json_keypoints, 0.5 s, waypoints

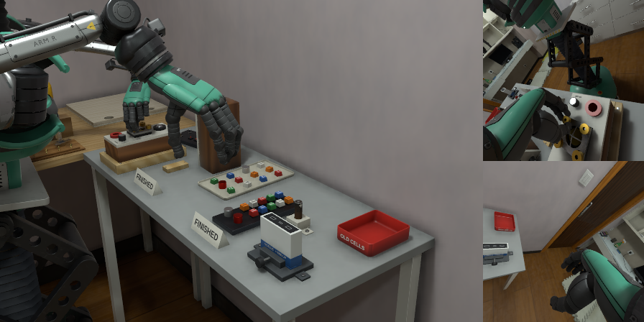R 262 -478 343, 1 -1 -100, 77 -63 1, 60, tips 15 9 124, 21 84 125, 4 84 125, -12 85 122, -27 87 109. L 397 341 117, 0 -1 -100, 58 81 -1, 8, tips 15 -35 124, 24 -58 125, 5 -58 125, -10 -42 56, -22 -41 51. Base. Camera -43 -1186 645, 43 82 -39, 88 -47 -3
{"right": {"points": [260.8, -476.5, 463.0, 230.7, -452.9, 342.5, 292.7, -503.5, 343.6], "thumb": [15.2, 9.4, 124.2], "index": [21.0, 84.2, 125.4], "middle": [4.1, 84.5, 125.3], "ring": [-12.4, 85.1, 121.7], "little": [-27.4, 86.5, 109.4]}, "left": {"points": [397.1, 342.1, 237.0, 405.4, 352.4, 116.9, 389.0, 329.3, 117.2], "thumb": [15.2, -34.7, 123.9], "index": [23.9, -57.8, 125.1], "middle": [5.3, -58.3, 125.0], "ring": [-10.4, -42.4, 56.3], "little": [-21.8, -41.5, 51.4]}, "base": [0.0, 0.0, 0.000]}

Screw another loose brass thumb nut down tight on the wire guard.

{"right": {"points": [260.3, -477.1, 463.0, 230.1, -453.3, 342.4, 292.4, -504.2, 343.6], "thumb": [15.2, 8.8, 124.4], "index": [21.0, 84.6, 125.5], "middle": [4.1, 84.7, 125.3], "ring": [-12.4, 84.9, 121.7], "little": [-27.4, 86.6, 109.4]}, "left": {"points": [398.6, 341.0, 237.6, 410.8, 343.8, 117.5, 384.8, 337.6, 117.7], "thumb": [15.2, -33.6, 123.9], "index": [23.8, -58.8, 125.0], "middle": [5.3, -59.2, 124.9], "ring": [-10.6, -42.7, 55.9], "little": [-21.1, -40.6, 52.1]}}
